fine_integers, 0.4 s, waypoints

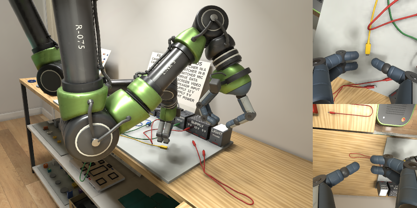R 372 -370 231, 0 0 -100, -18 98 0, 20, tips 0 -19 130, 12 18 131, -12 18 131. L 462 -119 55, 0 0 -100, 89 45 0, 24, tips 0 21 130, 12 -19 131, -12 -20 130. Base. Camera -96 -604 447, 67 66 -33, 72 -69 7
37202,-37041,23134,-2854,31279,23,1997,0,-1884,12979,1152,1835,13060,-1151,1811,13058,46206,-11903,5539,16415,26762,13,2359,0,2092,12971,1152,-1946,13082,-1151,-2008,13002,0,0,0

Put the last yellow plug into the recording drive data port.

37206,-37011,23144,-2854,31279,5,2033,0,-1940,13007,1151,1820,13070,-1152,1836,13096,46211,-10262,1461,16827,26515,12,2328,0,2102,12978,1151,-1936,13090,-1152,-1999,13010,13,0,-2
